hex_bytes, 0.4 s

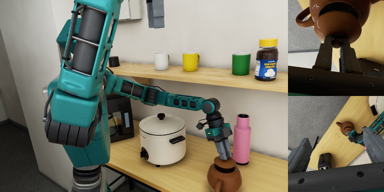R 35 6 693, 0 100 0, -12 0 99, 94. L 288 537 781, 20 92 -35, 87 -1 49, 18. Camera 1394, -3 31 95, 100 8 0

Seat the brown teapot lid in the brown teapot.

80080080080080080000082680782B8237F4810FFF
